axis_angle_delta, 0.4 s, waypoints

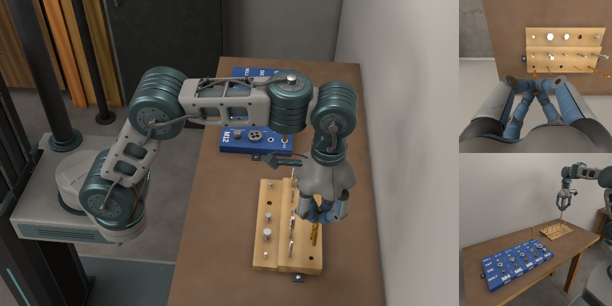R 593 -141 172, 0 0 -100, 70 71 0, 4, tips 0 -11 157, 11 0 157, 0 11 157, -11 0 157. Base. Camera 510 -789 980, -9 70 -71, 99 12 -2

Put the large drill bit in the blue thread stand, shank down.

position: 0.7 4.7 5.8; rotation: 0.77 0.63 -0.09 0.4; gripper: 0.0; thumb: 0.0 0.8 -0.4; index: -1.1 0.0 -0.6; middle: 0.0 -1.1 -0.6; ring: 1.1 0.0 -0.6
